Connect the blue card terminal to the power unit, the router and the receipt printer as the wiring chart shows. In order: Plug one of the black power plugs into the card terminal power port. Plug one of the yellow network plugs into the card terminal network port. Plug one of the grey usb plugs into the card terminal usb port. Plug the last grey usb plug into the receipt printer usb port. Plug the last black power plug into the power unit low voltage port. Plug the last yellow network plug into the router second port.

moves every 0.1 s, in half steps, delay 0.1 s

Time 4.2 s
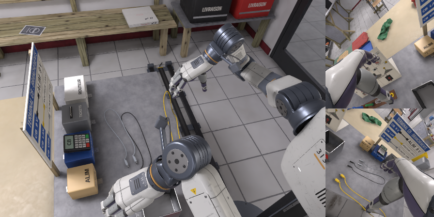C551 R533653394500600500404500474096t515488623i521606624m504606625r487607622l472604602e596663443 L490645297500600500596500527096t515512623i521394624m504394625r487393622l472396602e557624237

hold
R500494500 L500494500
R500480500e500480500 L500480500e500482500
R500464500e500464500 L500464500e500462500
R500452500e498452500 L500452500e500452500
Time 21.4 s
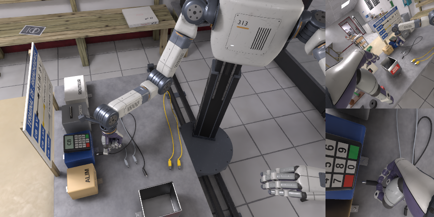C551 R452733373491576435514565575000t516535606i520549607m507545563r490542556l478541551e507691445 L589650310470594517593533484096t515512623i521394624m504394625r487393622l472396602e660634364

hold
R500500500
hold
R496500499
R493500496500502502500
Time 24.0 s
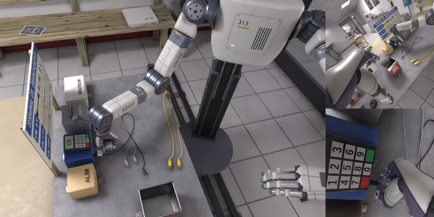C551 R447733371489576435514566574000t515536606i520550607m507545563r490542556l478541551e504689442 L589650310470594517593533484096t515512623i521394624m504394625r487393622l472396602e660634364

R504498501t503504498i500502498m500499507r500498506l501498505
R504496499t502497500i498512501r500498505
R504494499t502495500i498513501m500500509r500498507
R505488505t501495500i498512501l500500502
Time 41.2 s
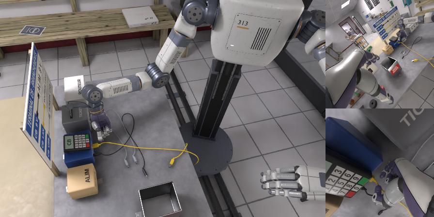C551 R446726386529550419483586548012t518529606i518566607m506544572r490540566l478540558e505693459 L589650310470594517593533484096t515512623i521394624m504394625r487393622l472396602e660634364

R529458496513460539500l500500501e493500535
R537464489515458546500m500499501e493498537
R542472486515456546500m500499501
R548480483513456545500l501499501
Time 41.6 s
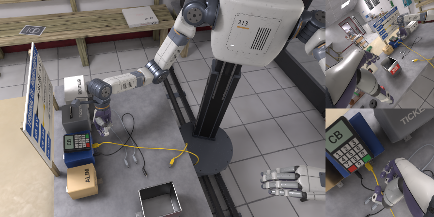C551 R453719385532567434446571546012t518529606i518566608m506544574r490540566l478540559e503692466 L589650310470594517593533484096t515512623i521394624m504394625r487393622l472396602e660634364

R553486482513456545500
R557492479515456548500
R558500477515456548500
R558508477515456546500
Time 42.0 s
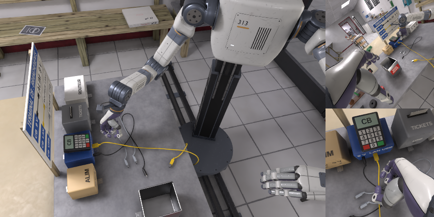C551 R464717382525584452414542529011t518529606i518566608m506543574r490540566l479539559e503692472 L589650310470594517593533484096t515512623i521394624m504394625r487393622l472396602e660634364

R558512477513456545500
R557520479513456545500e486492518
R557526479515456546500e486492511
R555530478515456546500e489494506
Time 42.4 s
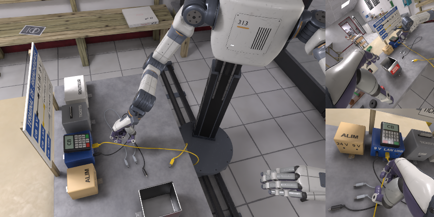C551 R477721377505595469400504497011t518529606i518566608m506543574r490540567l479539559e500691475 L589650310470594517593533484096t515512623i521394624m504394625r487393622l472396602e660634364

R551534480513456545500e493496503
R546542483513458545500e493498503
R540544485512462541500
R529536489508470530500
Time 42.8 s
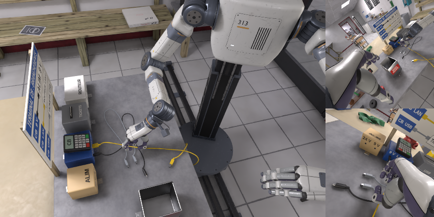C551 R485728374484596476408477470011t518529606i518566608m506543574r490540567l479539559e499690475 L589650310470594517593533484096t515512623i521394624m504394625r487393622l472396602e660634364

R520526494506480520500
R509514498502490511500
hold
R500502500500500500500
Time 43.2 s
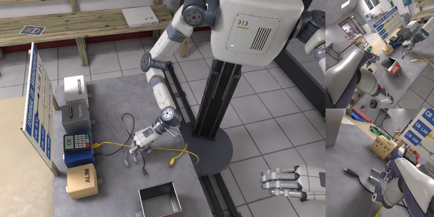C551 R488733373474594477416466457011t518529606i518566608m506543574r490540567l479539559e499690475 L589650310470594517593533484096t515512623i521394624m504394625r487393622l472396602e660634364

R500500500
R498500500
R492502500
R481506502
R469512502
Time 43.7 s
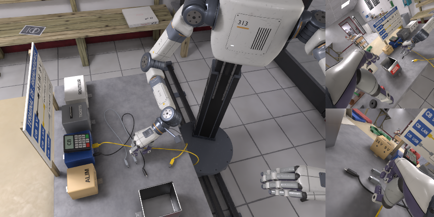C551 R486733373474594477416467457011t518529606i518566608m506543574r490540567l479539559e498690475 L589650310470594517593533484096t515512623i521394624m504394625r487393622l472396602e660634364

R461516502500500498500
R467520504
R479520502
R491522502
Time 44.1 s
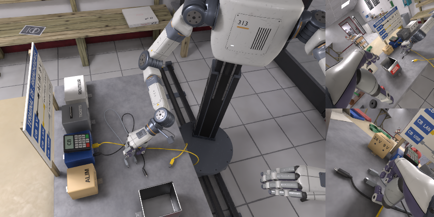C551 R480737374475594478416468457011t518529606i518566608m506543574r490540567l479539559e496689476 L589650310470594517593533484096t515512623i521394624m504394625r487393622l472396602e660634364

R498518500
R500512500
R498512500
Rt500505500i500495500
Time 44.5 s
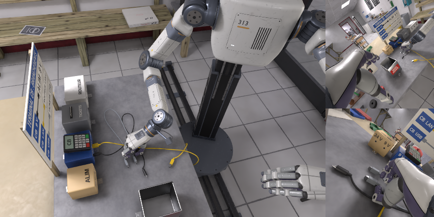C551 R480739374476594477416468457011t517529606i518566608m506543574r490540567l479539559e497689476 L590650310470594517593533484096t515512623i521394624m504394625r487393622l472396602e660634364

hold
hold
Ri500495500
Ri500495500
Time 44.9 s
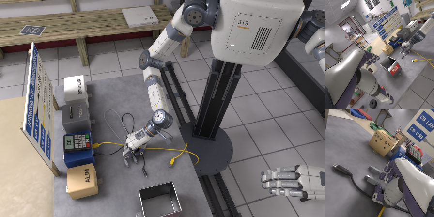C551 R480739374476594478415468457007t517531607i518561608m506543574r490540567l479539559e497689476 L590650310470594517593533484096t515512623i521394624m504394625r487393622l472396602e660634364

Rt501500500i500495500
Rt500498500i500495500
Ri501495500
Rt500499500i501495500
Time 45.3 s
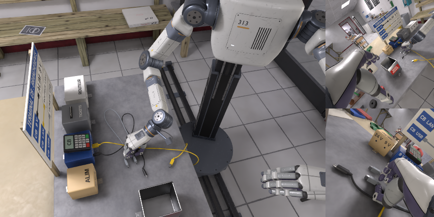C551 R480739374476594478415468457004t517530606i519556608m506543574r490540567l479539559e497689476 L590650310470594517593533484096t515512623i521394624m504394625r487393622l472396602e660634364

Ri501495499
Ri500495499
Rt500501500i500499500
Rt501506498i501496497m500500499r500500498l500500499
